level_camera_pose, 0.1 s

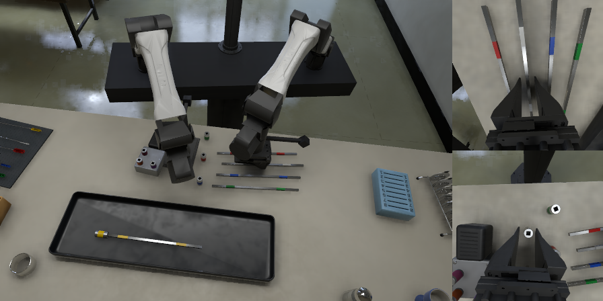R -62 723 523, 9 92 38, 97 -1 -22, 30. L 163 735 469, 0 100 0, 2 0 -100, 25. Camera 747, 6 82 57, 100 -7 0
R485681381509592538597499478030 L541684367500600500502500400025

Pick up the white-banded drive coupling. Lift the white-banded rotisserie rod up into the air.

R485681381509592538597500478005 L541684367500600500501500400012
